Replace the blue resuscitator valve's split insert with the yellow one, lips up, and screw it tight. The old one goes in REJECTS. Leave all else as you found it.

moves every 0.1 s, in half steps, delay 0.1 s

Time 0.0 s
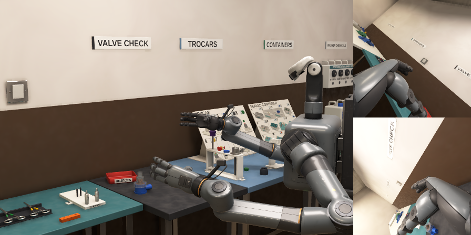C507 R518564727445487417417494556096t517487622i529606624m506607625r482607621e641617754 L495582594474497596593525526096t517513622i529394624m506393625r482393621e615606533

hold
R500496500 L500496500
R500488500e500488500 L500488500e500488500
R500478500e501476499 L500478500e500476500
R500466500e501466499 L500468500e501466501
R500458500e500460500 L500458500e500460500
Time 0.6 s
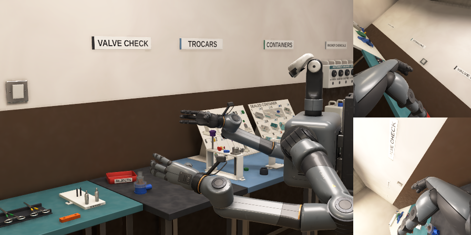C507 R518560727445487417417494556096t517487622i529606624m506607625r482607621e641614754 L495579594474497596593525526096t517513622i529394624m506393625r482393621e615603533

R500448500e499452504 L500448500e500454497
R501448501e500450506 L500448500e500452497
R503452500e500454503 L500452500e500454497
R501458499e500460500 L500458500e500460500
R500462500e500462500 L501462499e501462501
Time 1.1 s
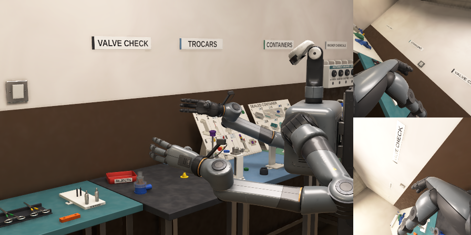C507 R518547727445487417417494556096t517487622i529606624m506607625r482607621e641601755 L495565594474497596593525526096t517513622i529394624m506393625r482393621e615590532

R500464500e501462499 L500464500e501462501
R500460500e500460500 L500460500e501460501
R500458500e499460499 L500458500e500460500
R500458500e500460500 L500458500e500460500
R500460500e500460500 L500460500e500460500
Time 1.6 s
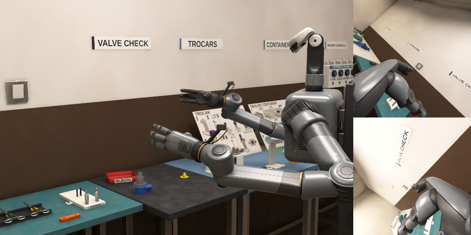C507 R518536727445487417417494556096t517487622i529606624m506607625r482607621e641590755 L495554593474497596593525526096t517513622i529394624m506393625r482393621e615579532

R500460500e500460500 L500460500e500460500
R500462500e500462500 L501462501e501460501
R500462500e500462500 L501462501e501462501
R500460500e500460500 L500460500e500460500
R500458500e500458500 L499458499e500458500
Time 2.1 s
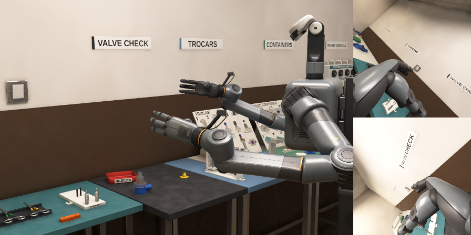C507 R518525727445487417417494556096t517487622i529606624m506607625r482607621e641579755 L496543594474497596593525526096t517513622i529394624m506393625r482393621e615568532

R500460500e501460499 L500462500e501460501
R500468500e503468494 L500468500e502464504
R500480500e501478493 L500478500e502474504
R500492500
L500498500
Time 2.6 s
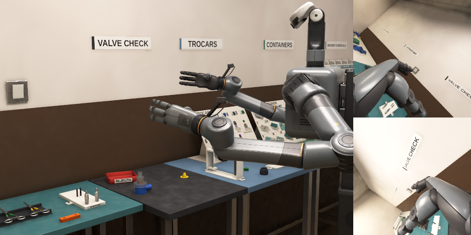C507 R518516727445487417417494556096t517487622i529606624m506607625r482607621e641569754 L495535594473497596593525526096t517513622i529394623m506393625r482393621e615558533

hold
hold
hold
B500500501
B500500507
B500500516
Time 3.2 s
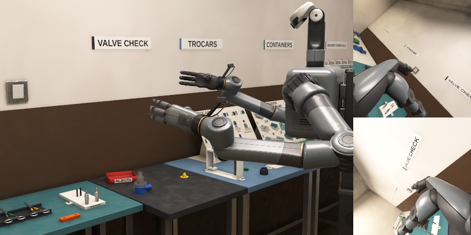C507 R518516727445487417417494556096t517487622i529606624m506607625r482607621e641569754 L495535593473497596593525526096t517513622i529394623m506393625r482393621e615558533

B500500526
L501500496 B500500535
R498498496 B500500543
B500500550
B500500556
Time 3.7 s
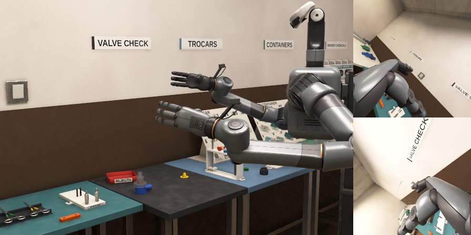C507 R508516711456487411411494545096t517487622i529606624m506607625r482607621e629569753 L502535576462497592589525538096t517513622i529394623m506393625r482393621e627558531

B500500562
R501500499 L501498499 B500500568
B500500572
L501500499 B500500577
L501500499 B500500579
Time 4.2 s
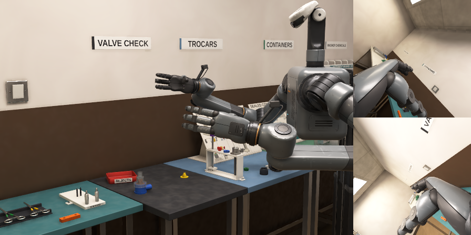C507 R494516676480487403402494521096t517487622i529606623m506607625r482607621e601569748 L522535544440497580577525559096t517513622i529394623m506393625r482393621e653558531

B500500581
B500500581
R500498500 B500500581
B500500578
R500500500 B500500575
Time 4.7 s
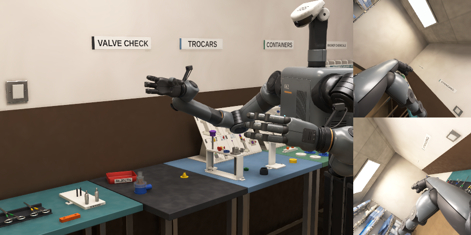C507 R489516631510487401401494491096t517487622i529606624m506607625r482607621e570569732 L557535513418497558555525579096t517513622i529394624m506393625r482393621e685558541

B500500573
B500500569
B500500563
B500500555
R500500503 L499500501 B500500548
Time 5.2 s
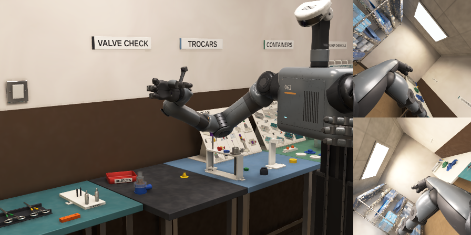C507 R496516592535487407406494465096t517487622i529606624m506607625r482607621e547569710 L592535496406497535533525591096t517513622i529394623m506393625r482393621e709558557

B500500540
B500500532
L499498501 B500500524
R499500501 L497498500 B500500515
R497500503 L496500502 B500500507
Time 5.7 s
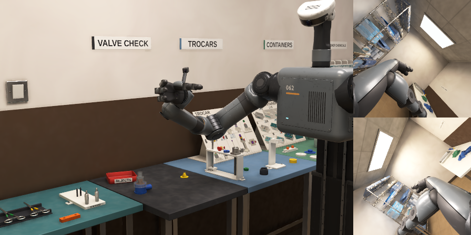C507 R503516574547487413412494453096t517487622i529606623m506607625r482607621e538569696 L611535491402497522521525595096t517513622i529394623m506393625r482393621e720558568

B505500501
B515500499
B526500499
B536500500
L491504492 B545500500
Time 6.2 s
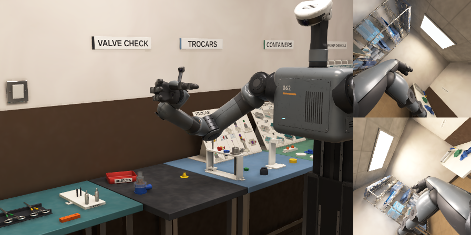C507 R498516570547487413412494453096t517487622i529606623m506607625r482607621e532569691 L606534488402497521520525595096t517513622i529394624m506393625r482393621e716558566

B553500500
B559500500
B563500500
B565500500
R499500499 B565500500
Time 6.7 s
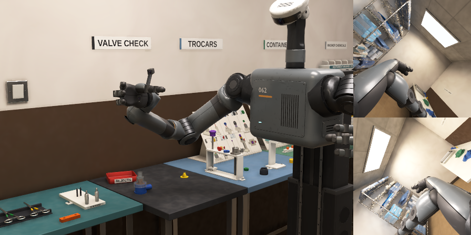C507 R472516551547487413412494453096t517487622i529606624m506607625r482607621e508569674 L580535468402497521520525595096t517513622i529394623m506393625r482393621e692558548

B563500500
B560500500
B555500500
B547500500
B538500500
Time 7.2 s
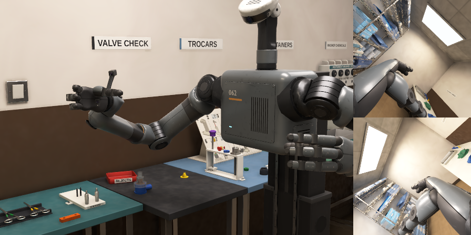C507 R445516531548487413412494453096t517487622i529606623m506607625r482607621e481569654 L552535448402497521520525595096t517513622i529394623m506393625r482393621e664558528

B528500500
B518500500
hold
B501500496
B499500489
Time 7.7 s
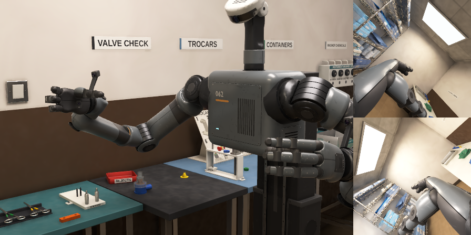C507 R436517524548487413412494453096t517487622i529606623m506607625r482607621e470569646 L543535442402497522520525595096t517513622i529394623m506393625r482393621e653558520

B500500479
R496502502 L494500500 B500500469
B500500461
B500500455
B500500449
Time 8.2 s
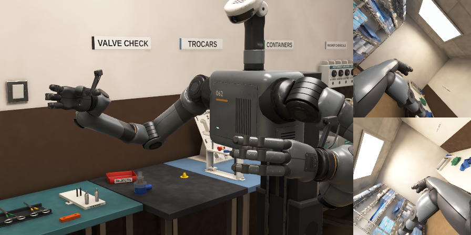C507 R430516539538487408408494462096t517487622i529606623m506607625r482607621e476569655 L528535446405497532530525592096t517513622i529394623m506393625r482393621e647558513

L501500501 B500500443
R500500503 B500500437
L497500500 B500500431
B500500427
B500500424
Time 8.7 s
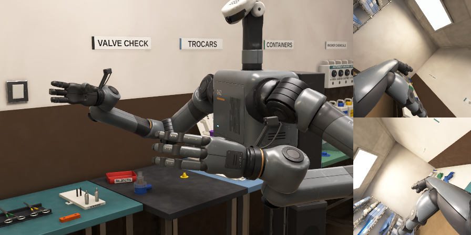C507 R422516574516487402401494485096t517487622i529606623m506607625r482607621e493569674 L496535460415497553551525583096t517513622i529394623m506393625r482393621e628558498

B500500421
B500500419
L500500500 B500500418
B500500419
B500500419
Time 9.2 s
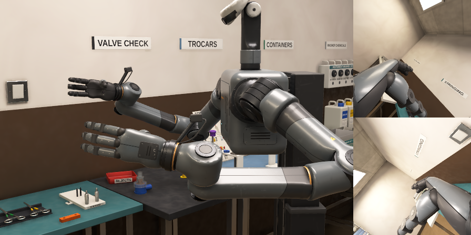C507 R425516619486487402401494515096t517487622i529606623m506607625r482607621e522569694 L460535488435497576573525563096t517513622i529394623m506393625r482393621e598558485

B500500420
B500500423
B500500426
B500500430
B500500436
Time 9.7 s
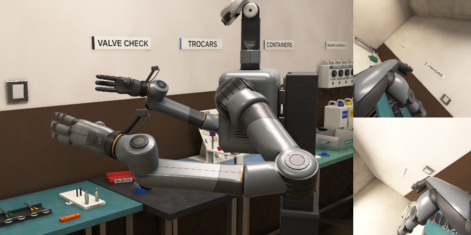C507 R440516661458487410410494543096t517487622i529606623m506607625r482607621e555569703 L436535525460497592588525539096t517513622i529394623m506393625r482393621e566558481

L501500499 B500500442
B500500449
B500500455
R499500499 L500500497 B500500463
B500500470
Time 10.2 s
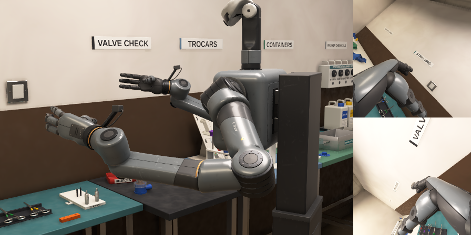C507 R457516686440487421421494561096t517487622i529606623m506607625r482607621e580569704 L426535554479497598595525521096t517513622i529394623m506393625r482393621e543558485

R497498497 B500500479
L501500499 B500500487
R500500497 L501500496
hold
hold
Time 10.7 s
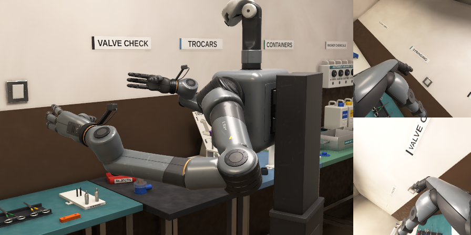C507 R462516692436487424424494565096t517487622i529606623m506607625r482607621e588569703 L424535561485497599596525515096t517513622i529394623m506393625r482393621e536558487

hold
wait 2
Rm500499500
Rm500485500r501492501
Rm500453486r503463497
Ri500499500m500445466r505438472
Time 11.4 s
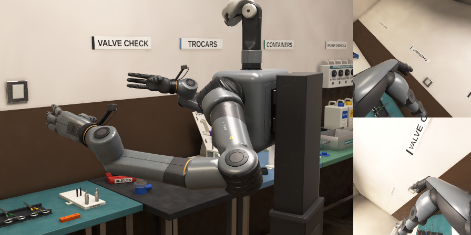C507 R462516691436487424424494565096t517487622i529606623m506603625r482605621e587569703 L424535561485497599596525515096t517513622i529394623m506393625r482393621e536558487

Rm500457454r504446451
Rm500481464r502471455
Rr500493475
hold
Rr500500494
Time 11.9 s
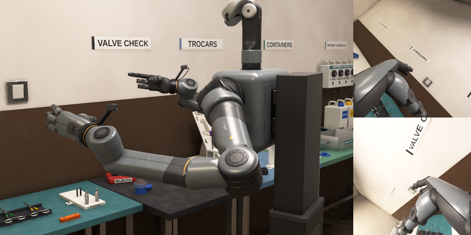C507 R462516691436487424424494565071t517487622i529605624m506544577r487540573e587569703 L424535561485497599596525515096t517513622i529394623m506393625r482393621e536558487

hold
Lr501508501
Lr503537497
Lr505562472
Lr504556453
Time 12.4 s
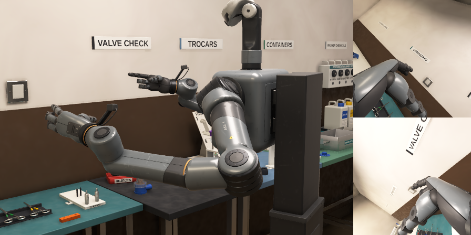C507 R462516691436487424424494565071t517487622i529605624m506544575r487540567e587569703 L424535561485497599596525515096t517513622i529394623m506393625r483406622e536558487

Lr502529451
hold
Lr500499490
Lr500499497
R504508498501500499500t500505502i499490502 L493508507500498500500t500495502i499505501m500506500
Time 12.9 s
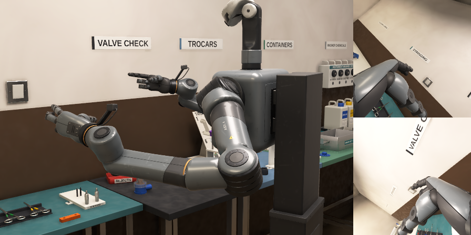C507 R462516691436487424424494565071t517487622i529605624m506544575r487540567e587569703 L424535561485497599596525515096t517513622i529394624m506393625r487460568e536558487

R510522498503502494500t500511502i498484502 L481524524499494499500t500489502i499511501m500511500
R517536496504502490500t500511502i499485501 L470542548494490497500t500489502i499511501m500512500
R521550495506504487500t500511501i499489500 L465558574488488495500t500489500i499512500m500512500
R524558495508504485500t500510500i499490500 L470566589484492494500t500490500i499512500m500512500
R528564493508504483500t500509500i499489500 L481568596480498492500t500490500i499511500m500512500
